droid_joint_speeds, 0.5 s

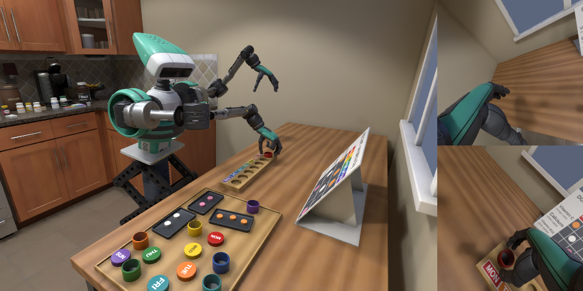R joints 103 -2 -97 78 61 -70 76, 532 172 44, -3 2 -100, 98 21 -2, 50, tips 14 15 125, 24 79 125, 6 80 125, -10 41 60, -22 41 54. L joints 124 85 -71 112 78 -104 45, 431 421 309, 1 0 -100, -91 -42 -1, 96, tips 15 12 123, 21 -106 124, 4 -106 125, -13 -107 122, -28 -104 102. Torso joints 207. Base. Camera 776 -893 464, -41 85 -34, 90 43 0

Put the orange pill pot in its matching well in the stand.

[0.14, 0.28, 0.13, 0.32, 0.10, -0.15, -0.04, 0.48, 0.000, 0.000, 0.000, 0.000, -0.001, 0.000, 0.000, -0.002, 0.000, 0.000, -0.002, 0.007, 0.000, -0.001, 0.009, 0.00, -0.01, 0.00, 0.00, 0.00, -0.01, 0.00, 0.00, 0.000, 0.000, 0.000, 0.000, 0.000, 0.000, 0.000, 0.000, 0.000, 0.000, 0.000, 0.000, 0.000, 0.000, 0.000, -0.001, 0.000, 0.000, 0.000]
